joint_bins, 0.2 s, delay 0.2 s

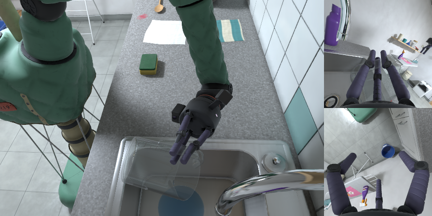R joints -30 34 2 95 -20 61 41, 494 40 280, 0 0 -100, 0 100 0, 102. L joints 71 40 8 93 87 96 75, 425 562 220, 90 -38 19, -37 -47 80, 15. Torso joints 350. Camera 634 577 618, -63 -11 -77, -8 99 -8

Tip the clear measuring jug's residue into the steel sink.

128 128 128 128 128 128 128 255 128 123 129 128 120 116 100 0 128
